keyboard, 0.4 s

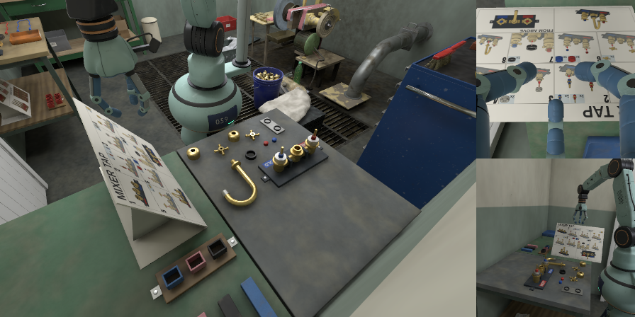R -246 292 443, 0 100 0, 9 0 -100, 43, tips 0 -30 147, 26 15 147, -26 15 146. Base. Camera 600, 0 72 69, 100 0 0

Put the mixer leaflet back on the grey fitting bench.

> a64 f11 s43 q1
